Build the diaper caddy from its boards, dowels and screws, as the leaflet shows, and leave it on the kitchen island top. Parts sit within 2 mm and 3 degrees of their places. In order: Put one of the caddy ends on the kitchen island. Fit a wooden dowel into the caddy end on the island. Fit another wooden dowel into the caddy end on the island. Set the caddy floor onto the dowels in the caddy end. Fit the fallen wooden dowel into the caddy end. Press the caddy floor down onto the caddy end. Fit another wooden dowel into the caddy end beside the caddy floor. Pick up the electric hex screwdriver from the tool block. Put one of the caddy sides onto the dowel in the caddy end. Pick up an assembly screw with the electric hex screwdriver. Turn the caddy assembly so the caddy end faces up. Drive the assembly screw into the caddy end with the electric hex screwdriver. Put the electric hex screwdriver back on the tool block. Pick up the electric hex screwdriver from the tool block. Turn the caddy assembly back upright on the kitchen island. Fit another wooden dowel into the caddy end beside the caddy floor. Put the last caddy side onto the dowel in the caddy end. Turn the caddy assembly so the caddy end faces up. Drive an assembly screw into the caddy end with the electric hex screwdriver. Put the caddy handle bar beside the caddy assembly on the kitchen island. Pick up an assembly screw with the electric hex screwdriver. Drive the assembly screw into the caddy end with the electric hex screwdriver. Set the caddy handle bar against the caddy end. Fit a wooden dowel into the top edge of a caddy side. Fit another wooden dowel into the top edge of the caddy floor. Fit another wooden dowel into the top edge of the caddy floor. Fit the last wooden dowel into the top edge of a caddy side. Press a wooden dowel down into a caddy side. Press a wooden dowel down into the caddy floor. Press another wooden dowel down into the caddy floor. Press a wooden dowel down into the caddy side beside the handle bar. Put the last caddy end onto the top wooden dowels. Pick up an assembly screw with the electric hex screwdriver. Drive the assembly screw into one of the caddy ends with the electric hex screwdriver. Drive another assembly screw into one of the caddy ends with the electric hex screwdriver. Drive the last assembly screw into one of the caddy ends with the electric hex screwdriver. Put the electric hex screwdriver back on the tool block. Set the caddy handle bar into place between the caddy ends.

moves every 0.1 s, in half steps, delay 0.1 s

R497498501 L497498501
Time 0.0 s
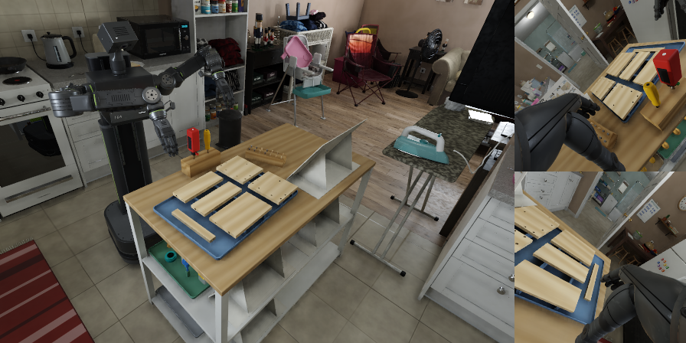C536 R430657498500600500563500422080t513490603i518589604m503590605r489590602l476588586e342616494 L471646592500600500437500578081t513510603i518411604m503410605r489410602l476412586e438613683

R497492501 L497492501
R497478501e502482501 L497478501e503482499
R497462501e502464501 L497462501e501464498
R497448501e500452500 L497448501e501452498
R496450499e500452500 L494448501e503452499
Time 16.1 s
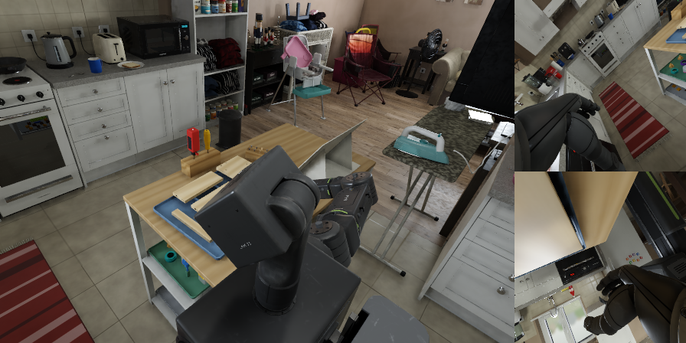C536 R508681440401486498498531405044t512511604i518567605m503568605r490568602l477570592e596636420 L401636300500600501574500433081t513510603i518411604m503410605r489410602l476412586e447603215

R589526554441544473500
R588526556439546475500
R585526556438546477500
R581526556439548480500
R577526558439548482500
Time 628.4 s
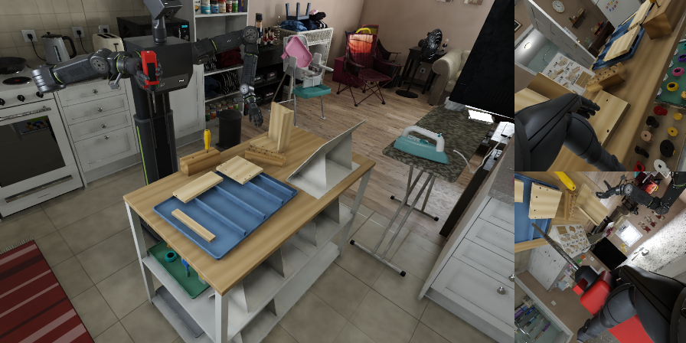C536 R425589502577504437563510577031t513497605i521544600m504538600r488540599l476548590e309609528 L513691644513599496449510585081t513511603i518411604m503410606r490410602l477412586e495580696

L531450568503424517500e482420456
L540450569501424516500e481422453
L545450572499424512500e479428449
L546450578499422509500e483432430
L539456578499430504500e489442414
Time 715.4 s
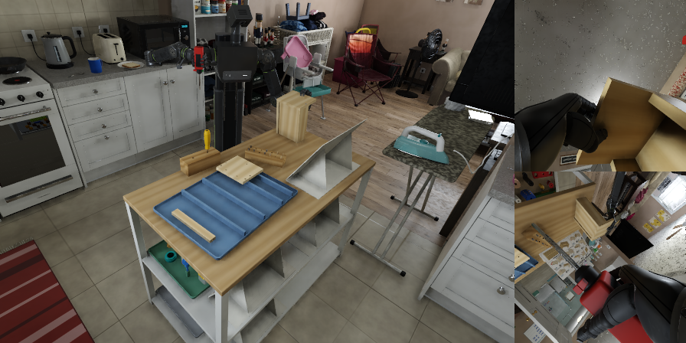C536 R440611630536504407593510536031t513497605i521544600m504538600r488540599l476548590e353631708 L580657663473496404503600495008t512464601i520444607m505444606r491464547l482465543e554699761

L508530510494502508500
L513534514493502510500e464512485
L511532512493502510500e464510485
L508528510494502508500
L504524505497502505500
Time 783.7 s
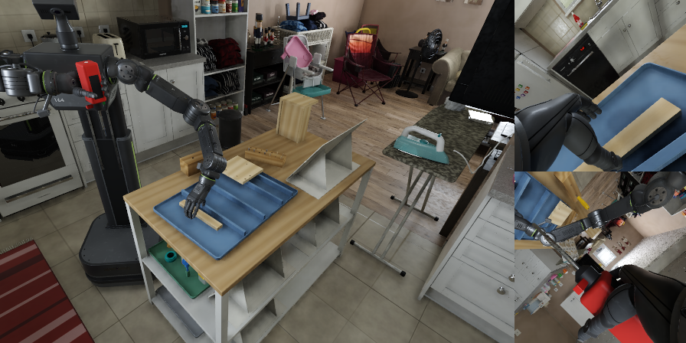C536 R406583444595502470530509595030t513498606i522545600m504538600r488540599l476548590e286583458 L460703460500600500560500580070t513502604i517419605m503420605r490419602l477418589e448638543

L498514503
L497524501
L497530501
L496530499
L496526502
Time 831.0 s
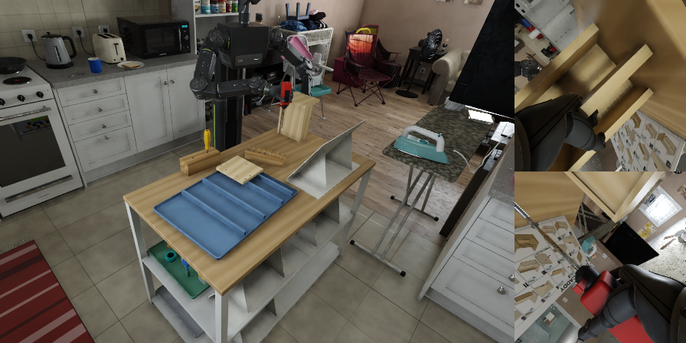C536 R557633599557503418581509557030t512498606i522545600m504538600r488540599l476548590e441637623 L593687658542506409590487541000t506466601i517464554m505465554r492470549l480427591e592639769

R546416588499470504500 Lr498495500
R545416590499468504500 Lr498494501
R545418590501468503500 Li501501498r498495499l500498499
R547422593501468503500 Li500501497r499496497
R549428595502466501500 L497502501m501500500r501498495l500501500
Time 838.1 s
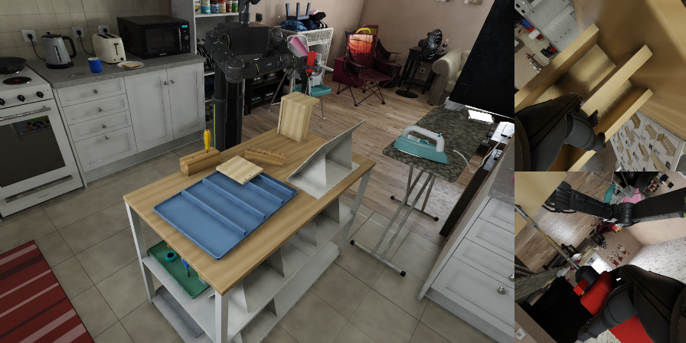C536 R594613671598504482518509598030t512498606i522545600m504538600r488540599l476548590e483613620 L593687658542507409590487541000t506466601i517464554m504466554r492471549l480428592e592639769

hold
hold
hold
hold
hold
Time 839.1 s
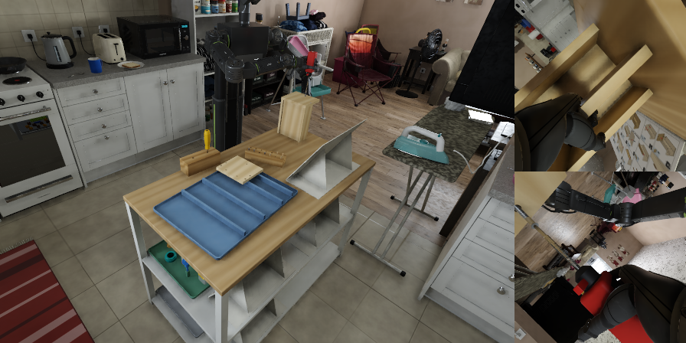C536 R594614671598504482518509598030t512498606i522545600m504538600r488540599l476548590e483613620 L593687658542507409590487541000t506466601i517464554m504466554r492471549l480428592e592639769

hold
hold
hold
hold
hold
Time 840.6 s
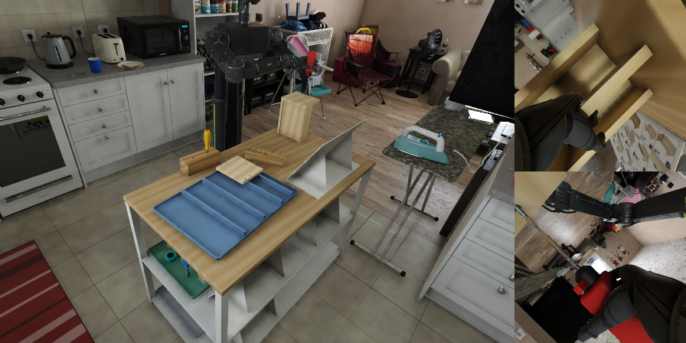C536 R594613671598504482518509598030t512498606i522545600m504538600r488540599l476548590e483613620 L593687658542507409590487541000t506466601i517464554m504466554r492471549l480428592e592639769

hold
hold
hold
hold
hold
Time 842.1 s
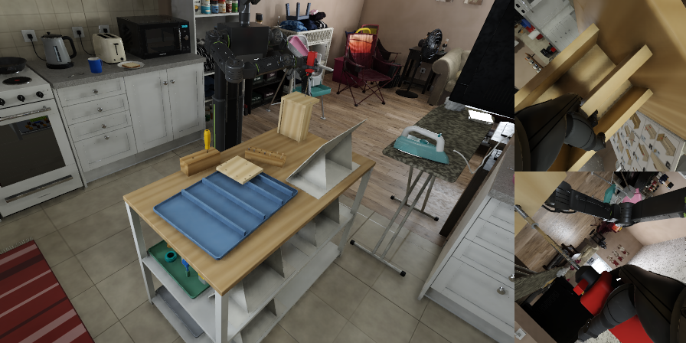C536 R594613671598504482518509598030t512498606i522545600m504538600r488540599l476548590e483613620 L593687658542507409590487541000t506466601i517464554m504466554r492471549l480428592e592639769

hold
hold
hold
hold
hold
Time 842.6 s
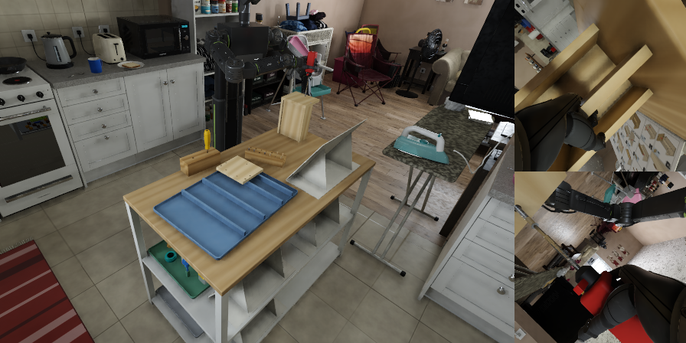C536 R594613671598504482518509598031t512498606i522545600m504538600r488540599l476548590e483613620 L593687658542507409590487541000t506466601i517464554m504466554r492471549l480428592e592639769

hold
L499502502
R497502501 L499502502498500499500
hold
L499502502
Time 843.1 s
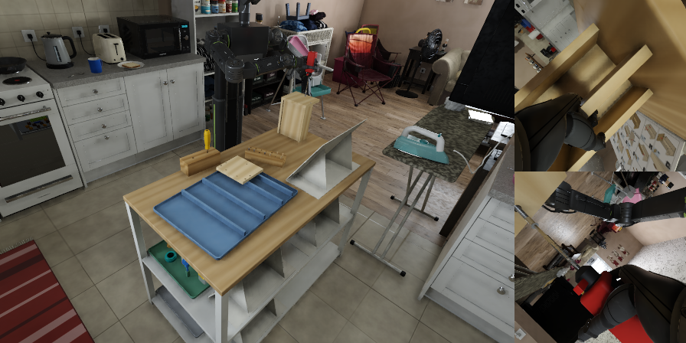C536 R594613671598504482518509598031t512498606i522545600m504538600r488540599l476548590e483613620 L593687658542507409590487541000t506466601i517464554m504466554r492471549l480428592e592639769

L501502503498500499500
hold
hold
hold
hold
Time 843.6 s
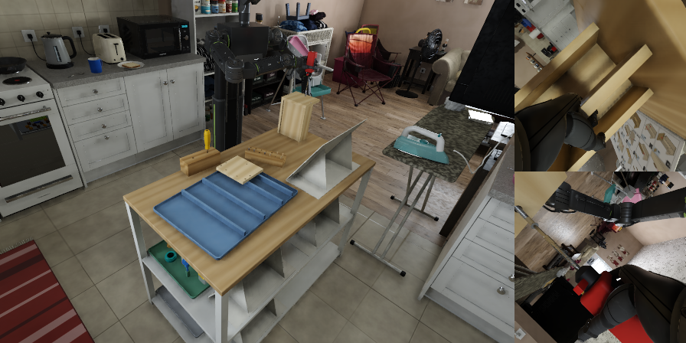C536 R594613671598504482518509598031t512498606i522545600m504538600r488540599l476548590e483613620 L593687658542506409590488541000t506466601i517464554m504466554r492471549l480428592e592639769

hold
hold
hold
hold
hold
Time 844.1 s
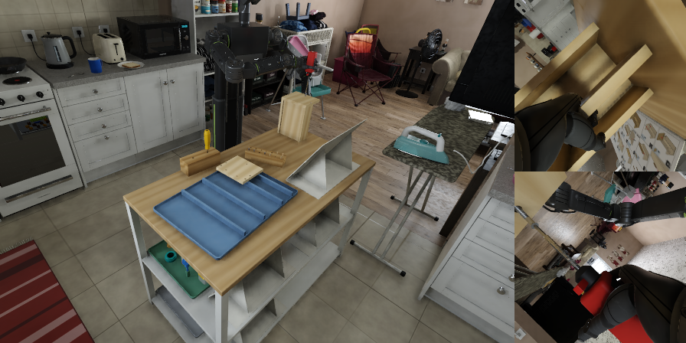C536 R594613671598504482518509598031t512498606i522545600m504538600r488540599l476548590e483613620 L593687658542506409590488541000t506466601i517464554m504466554r492471549l480428592e592639769

hold
hold
hold
hold
hold
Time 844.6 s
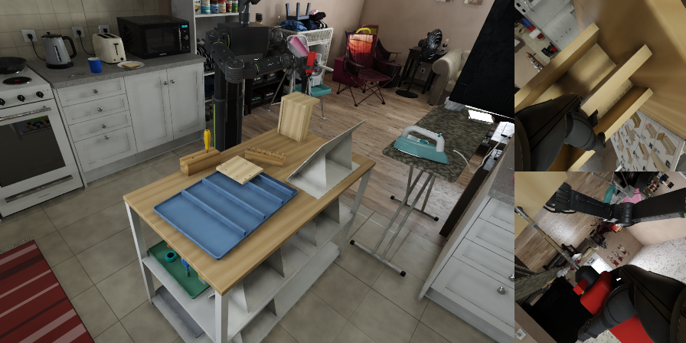C536 R594614671598504482518509598031t512498606i522545600m504538600r488540599l476548590e483613620 L593687658542506409590488541000t506466601i517464554m504466554r492471549l480428592e592639769

hold
hold
hold
R497494501
R497490501
R497488501
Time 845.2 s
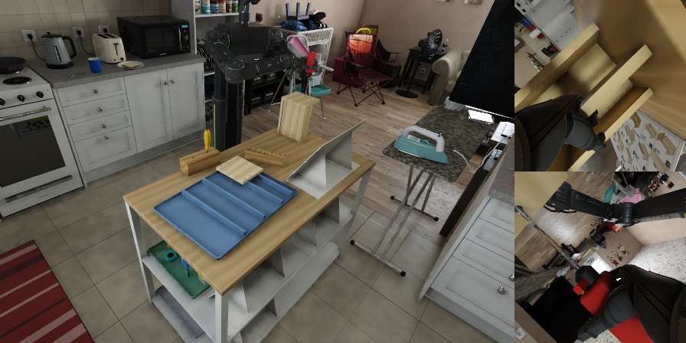C536 R594614671598504482518509598031t512498606i522545600m504538600r488540599l476548590e483613620 L593687658542506409590488541000t506466601i517464554m504466554r492471549l480428592e592639769

hold
L497502501
hold
hold
R497500501
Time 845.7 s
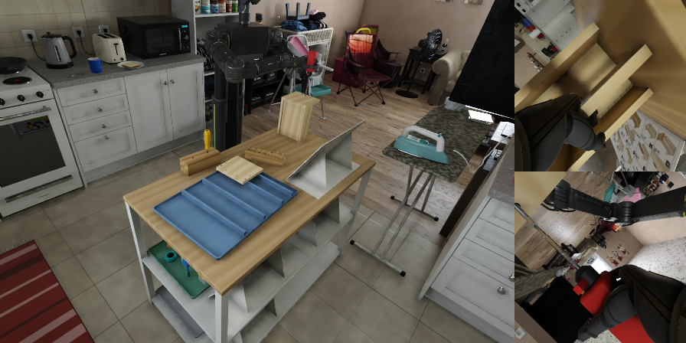C536 R594613671598504482518509598031t512498606i522545600m504538600r488540599l476548590e483613620 L593687658542506409590488541000t506466601i517464554m504466554r492471549l480428592e592639769

R497502501
R496504502
hold
R496502502
hold
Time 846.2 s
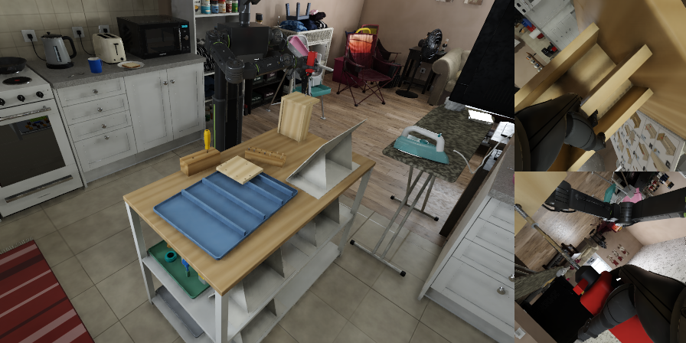C536 R594614671598504482518509598031t512498606i522545600m504538600r488540599l476548590e483614620 L593687658542506409590488541000t506466601i517464554m504466554r492471549l480428592e592639769

hold
hold
hold
hold
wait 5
R496500499
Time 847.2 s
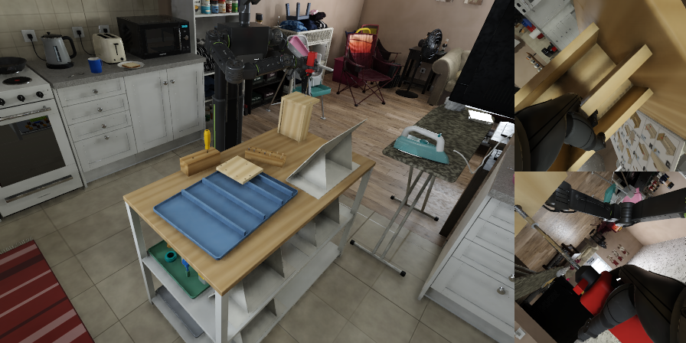C536 R594614671598504482518509598031t512498606i522545600m504538600r488540599l476548590e483614620 L593687658542506409590488541000t506466601i517464554m504466554r492471549l480428592e592639769

R496504499
R496508499499500497500
R497510501
R498514499
R498516499
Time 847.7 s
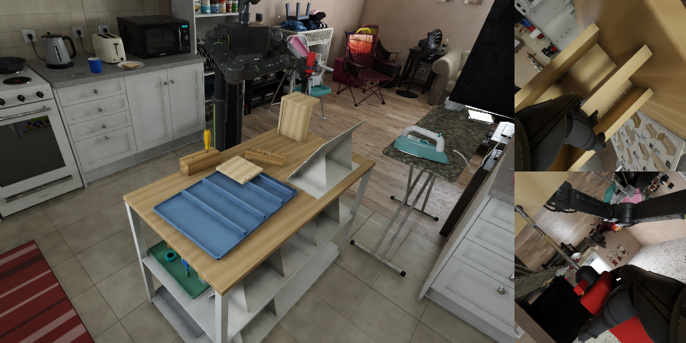C536 R594614671598502482518509598030t511498606i522545600m504538600r488540599l476548590e483615620 L593687658542506409590488541000t506466601i517464554m504466554r492471549l480428592e592639769

hold
R499518497
hold
hold
hold
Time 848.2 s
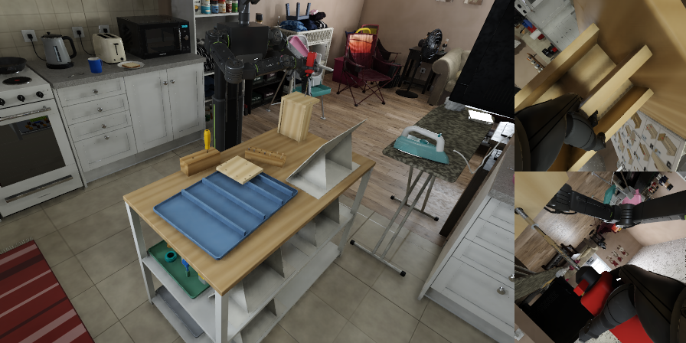C536 R594615671598504483517509598030t511498606i522545600m504538600r488540599l475548590e483613620 L593687658541506409591488540000t506466601i517464554m504466554r492471549l480428592e592639769

hold
hold
Li500501500m501501500r500495500l498486495
L500502500501498498500m501502499r500494500
Li500501499r499494501l498487494
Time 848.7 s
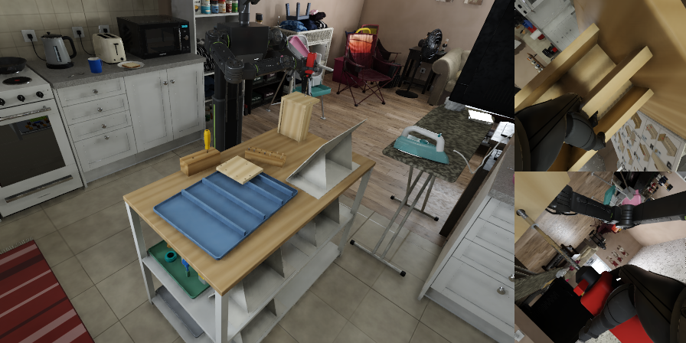C536 R594616671598504483517509598030t511498606i522545600m504538600r488540599l476548590e483614620 L593687658541506409591488540000t506464600i517465555m505466555r492469552l479419589e592638769

R498508499501502498500 Lt500494498i500501497m501501497r499495498l498489494
Lt499493497i500501495m500500496r499497495l499494497
R498506499 Lt499492497i500500494m499499496r500499491l500499499
hold
Li500500499m499499500r501502495l502508504
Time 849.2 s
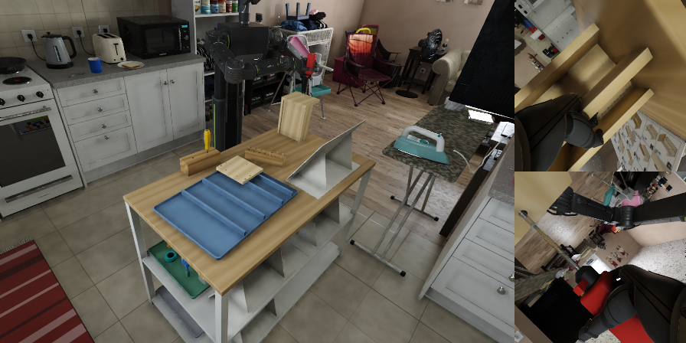C536 R594616671599503483516509598030t512498606i522545600m504538600r488540599l476548590e483614620 L593687658541506409591488540000t505460599i517465554m505467553r491467552l477414586e592638769

Li500499499m500498501r501503493
Lr501502492l502506503
Li500499497m500497500r500501491l501507503
Li500500495m500498498r499499490l501507503
Li500500494m500499497l502509503
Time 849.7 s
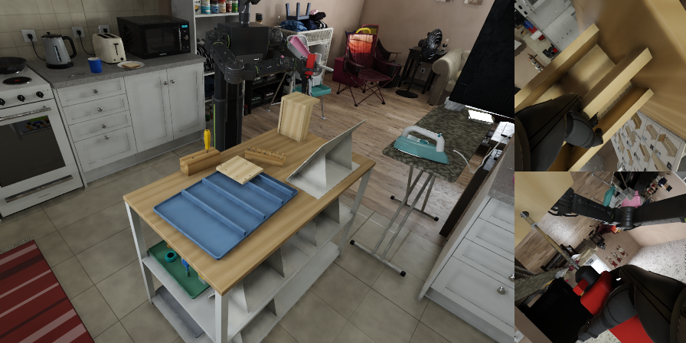C536 R594617671599503484516509598030t512498606i522545600m504538600r488540599l476548590e482614620 L593687658541506409591487540000t505459598i517464555m504464555r492469552l479423591e592638769

R497498501500504500500
hold
Li500500499m500502499r500498497l499488496
R497496501500506500500 Lm500503499r499496496l499486495
Lm501504499r499497495l499487495
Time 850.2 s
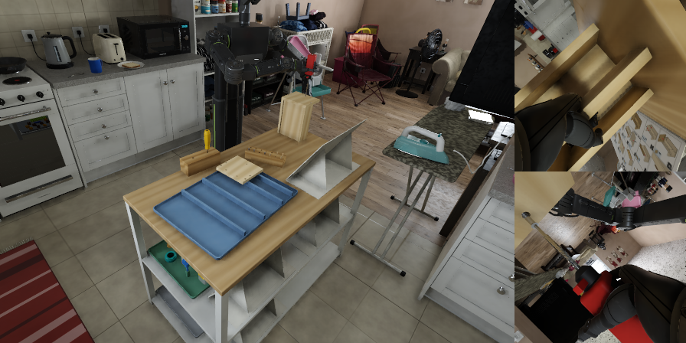C536 R594617671599503483516510598030t512498606i522545600m504538600r488540599l476548590e482615620 L593687658541506409591487540000t505459598i517464555m504466555r492469553l479421590e592638769

Li500501497r499498493l498488493
Lt500494498i500501495m501502497r500498491l499493496
Li500501494m500499497r500499490l500499500
hold
hold
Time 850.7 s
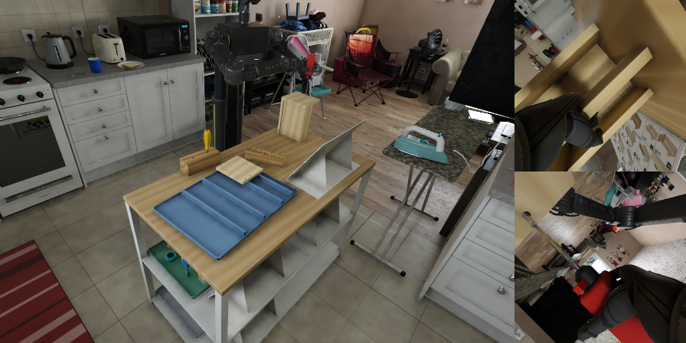C536 R594617671598503482517510598030t513498606i522545600m504538600r488540599l476548590e482616620 L593687658541507409591488540000t505459599i517465554m505468554r492469552l477414586e592638769

hold
L497502501499494497500i500499500m499498500r500499496l502508503
L499502502499492497500m499496500r500497495
L501500503499486497500i500499499m499495500r500497494
L499500504501482498500i500500497r500498492l501507503
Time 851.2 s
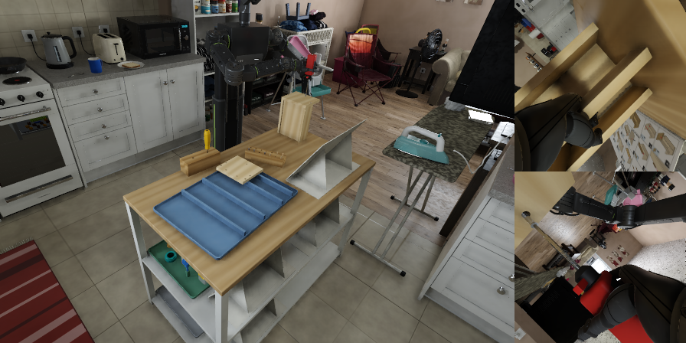C536 R594617671598503482518510598030t513498606i522545600m504538600r488540599l476549590e482616621 L593687658543506410590487542000t505458598i517464555m504465555r492468552l479422590e591639770

R497496501502502501500 L501502506500478500500i500500495m500498498r500498491l501507503
L503502507499476497500i500501494m501501497l501507502
L503500507499474497500
L503502507499476497500
L501502506501480498500
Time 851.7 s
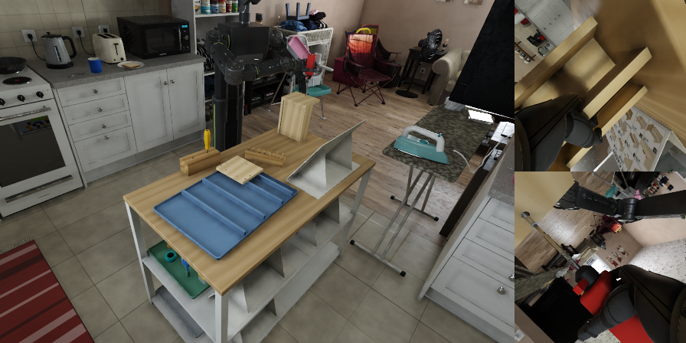C536 R594617671598503483517510598030t513498606i522545600m504538600r488540599l476549590e482615620 L595687660555506417583487554000t505458598i517464554m505465554r492469552l479430592e584645774

L501502506501484498500i500500499m500503499r500499495l500491497
Lm500504499r499498494l499489497
Lm500505498r499498492l499489497
Li500501497r499498490l500495498
Li499501495m500502497l501500500
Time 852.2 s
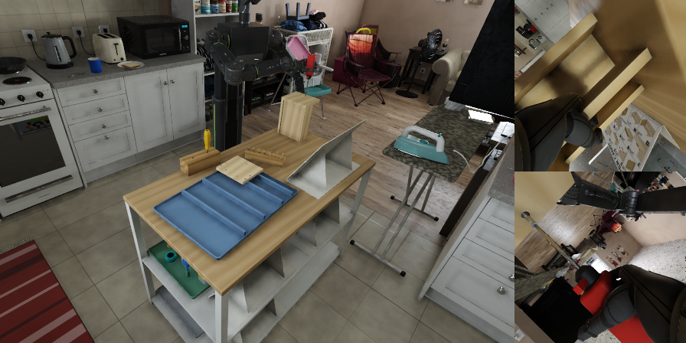C536 R594617671598503483517509598030t513498606i522545600m504538600r488540599l476549590e482615620 L595687660560507420580487558000t505459598i517464555m505468554r491469553l478419589e581647776

R496496502 Li499501494m500499497r500499490l501502501
hold
hold
R497496501 Li501500499m500497500r500498495l500499499
Li501499499m500496500r500497494
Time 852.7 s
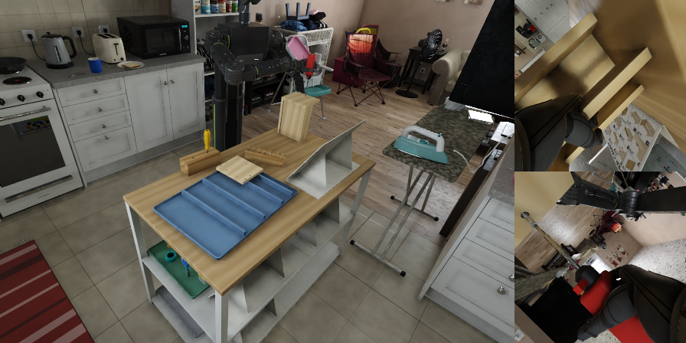C536 R594617671598503483517509598030t513498606i522545600m504538600r488540599l476549590e482616620 L595687660560507420580487559000t505459598i517465554m504467554r492469552l479421590e581647776

Li502499499m500495500r501497493
Li501499497m500496498r501498492l500497499
Li501500495m500498497r501498490l500494498
Li499500494m500501496l499492497
R497498501
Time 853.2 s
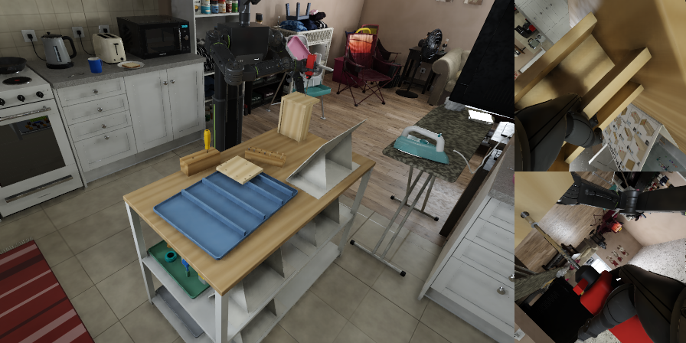C536 R594617671598503483517509598030t513498606i522545600m504538600r488540599l476549590e482616620 L595687660560507420580487559000t505458598i518464554m504464554r492469552l478418589e580647776

R497502501
R497506501 Li499501499m500503499r499499496l502508503
R497510501501504498500 Lm500505500r498498494l502507503
R498512499 L497502501500494500500i499501499m500506500l502507503
R498516499 L499500502500492500500i499501497m500504499r498498492l501507503
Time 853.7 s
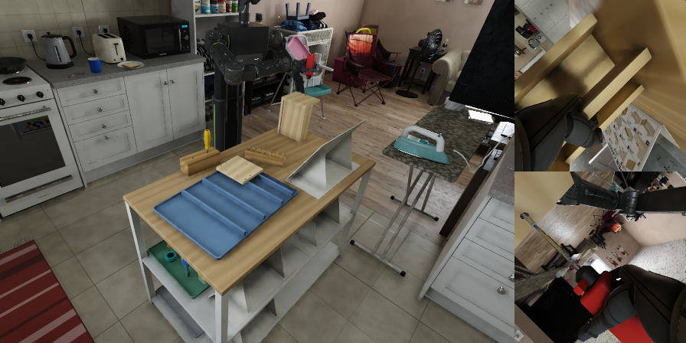C536 R594617671598503483517509598030t511498606i522545600m504538600r488540599l476549590e482616621 L595687660560507420580487559000t505459598i517465555m504468555r491469552l479422590e580648775

R499518497501504498500 Li499501496m500501498r499498491l501507502
L500500500499492497500i500500494m500498499l501507502
R501518496 L500500500501490498500
L500500500501490498500i501500498m500496499r501499495l499490497
L499500502501490498500i502499498m500495498r502498493l499485494
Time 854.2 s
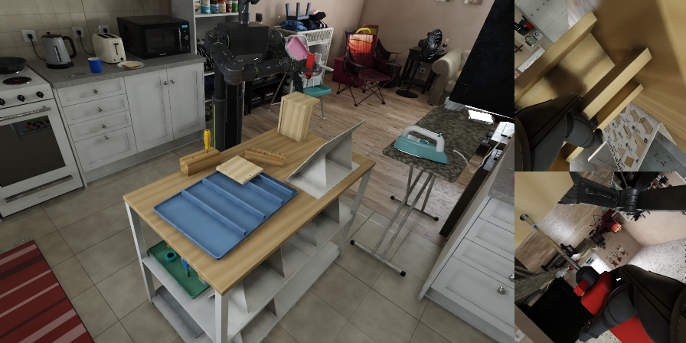C536 R594618672598503483517509598030t511499606i522545600m504538600r488540599l475549590e482616621 L595687661562506422578487561000t504459598i517465555m504467555r491469553l479428592e578649776

L500500500501490498500i502499497r502498491l498484493
L500502500500490500500i501499495m501496496r502498490l499488493
L499502502500490500500i500500494m501498496l499492495
L499502502500488500500i498500493m501500495l500497498
hold
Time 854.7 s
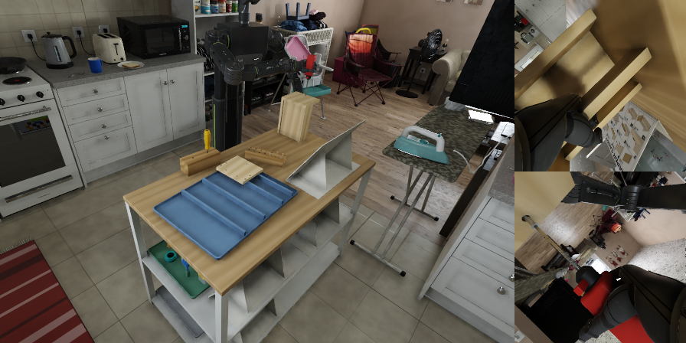C536 R594618671599503483517509598030t511499606i522545600m504538600r488540599l475549590e482616620 L596687661565506424576487564000t505458598i518464555m505464555r493469553l477413586e575651777

R500512500500504500500 L499502502502488501500
R500510500 L499502502500488500500
L499502502500488500500
R498508499 L499502502500488500500
hold
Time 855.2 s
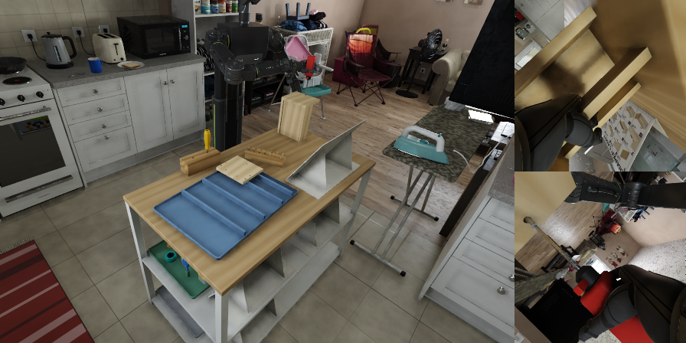C536 R594619671599504484516509598030t511499606i522545600m504538600r488540599l476549590e483615620 L596687661568506426574487567000t505458598i517464554m505465554r493469553l478415587e572653777

hold
hold
hold
hold
hold
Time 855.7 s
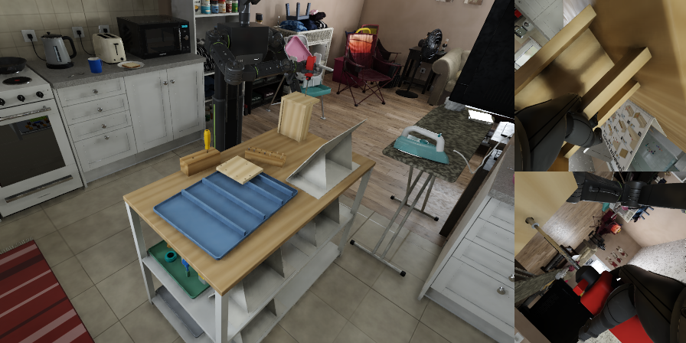C536 R594620671599504484516509598030t512499606i522545600m504538600r488540599l476549590e482615620 L596687661568506427573487567000t505458598i517464554m505465554r493469553l478415587e571653777

hold
hold
hold
hold
hold
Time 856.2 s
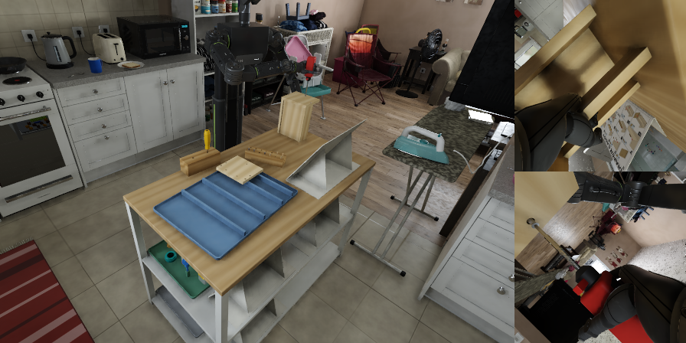C536 R594620671599503484516509598030t512499606i522545600m504538600r488540599l476549590e482616620 L596687661568506427573487567000t505458598i517464554m505465554r493469553l478414587e571653777

hold
hold
hold
hold
hold
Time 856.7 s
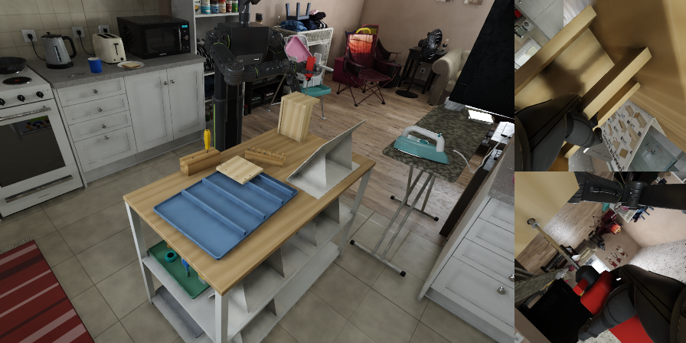C536 R594620671599503484516509598030t512499606i522545600m504538600r488540599l476549590e482616620 L596687661568506427573487567000t505458598i517464554m505465554r493469553l478414587e571653777

hold
hold
R497498501500508500500
hold
hold
